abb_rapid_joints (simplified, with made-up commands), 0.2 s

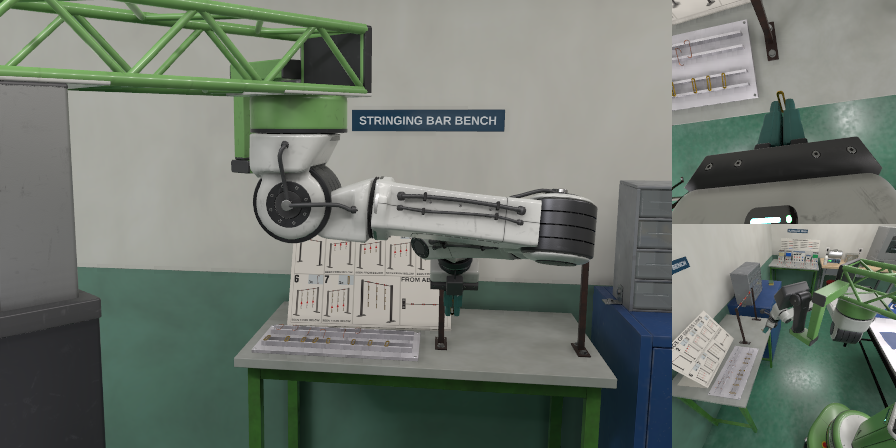R joints 57 86 -106 131 55 -58 -134, 822 74 957, 39 30 -87, 62 -79 1, 7. Torso joints 428. Base. Camera -325 -743 1337, 69 71 -14, 71 -70 0
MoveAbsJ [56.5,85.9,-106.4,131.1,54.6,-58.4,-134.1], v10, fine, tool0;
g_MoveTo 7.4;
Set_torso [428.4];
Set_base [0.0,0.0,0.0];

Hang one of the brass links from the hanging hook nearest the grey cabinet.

MoveAbsJ [64.3,81.2,-107.3,132.4,45.6,-51.5,-137.0], v200, fine, tool0;
g_MoveTo 0.0;
Set_base [0.1,-0.2,0.0];
